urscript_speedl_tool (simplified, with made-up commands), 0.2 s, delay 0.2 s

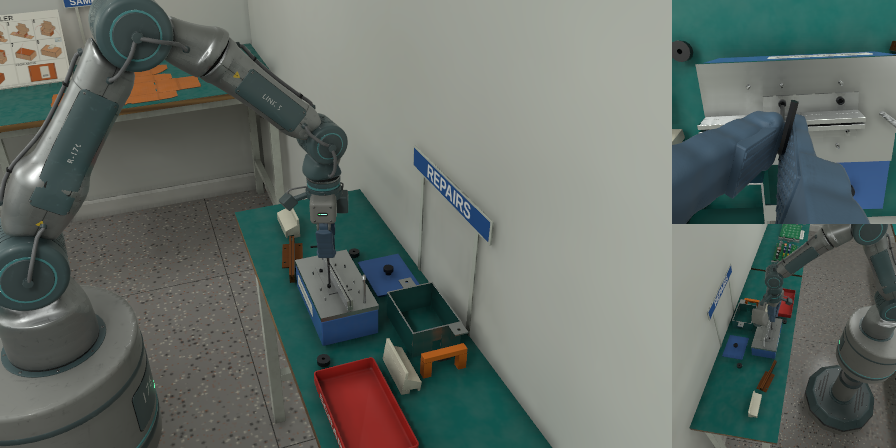R -44 729 1062, 0 100 0, 3 0 100, 3. Base. Camera 898, -2 53 85, 100 3 0

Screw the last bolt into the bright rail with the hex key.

speedl(in_tool([0.001, -0.006, 0.001, -0.01, 0.02, -2.26]), a=5)
rq_move(255)
set_base([0.000, 0.000, 0.00])
